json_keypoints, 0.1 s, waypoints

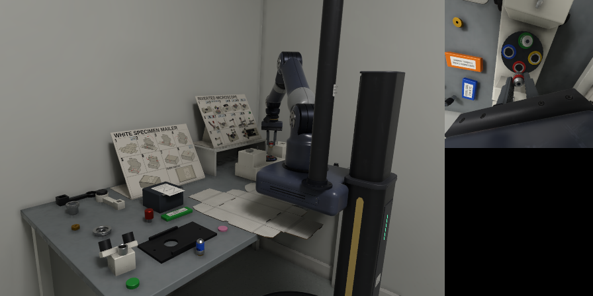R 478 -408 920, -1 0 -100, 87 49 -1, 24. Base. Camera -442 996 1265, 66 -72 -22, -74 -68 2
{"arm": {"points": [478.4, -407.1, 1039.7, 458.8, -418.4, 919.8, 496.7, -396.8, 919.5]}, "base": [0.0, 0.0, 0.000]}

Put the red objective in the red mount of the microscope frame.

{"arm": {"points": [478.9, -406.5, 1023.5, 461.8, -416.2, 903.6, 494.8, -397.8, 903.4]}, "base": [0.0, 0.3, 0.000]}
